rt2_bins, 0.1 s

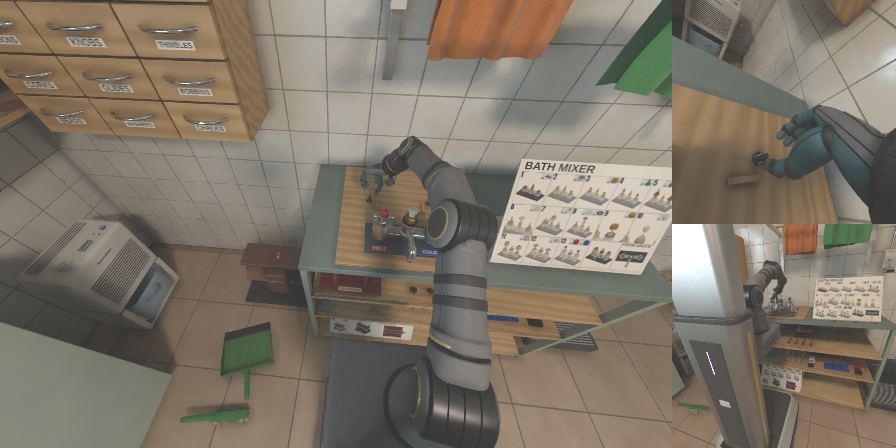R 650 105 833, -1 0 -100, 60 80 -1, 30, tips 12 18 104, 18 61 105, 3 61 105. Base. Camera 16 166 1405, 63 6 -77, 9 -100 0

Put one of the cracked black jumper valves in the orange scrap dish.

0 128 128 128 128 128 128 157 128 128 128 128 128 128 128 128 128 128 128 128
